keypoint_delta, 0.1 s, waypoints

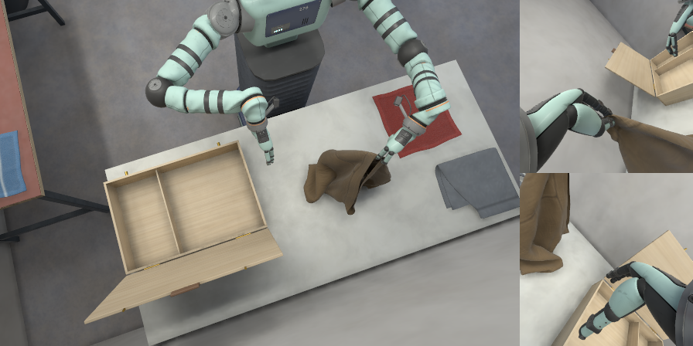R 29 1114 319, 0 100 1, 32 1 -95, 81, tips 13 -10 103, 18 89 104, 3 90 105. L 375 1002 260, -20 94 -27, 57 34 75, 0, tips 14 -40 102, 18 -46 105, 2 -42 103. Base. Camera 2243, 1 98 20, 100 -1 0

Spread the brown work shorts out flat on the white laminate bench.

R500498502499501499499500499 L499497502500501500500501500t505469478i497527484m503508495 B500499500
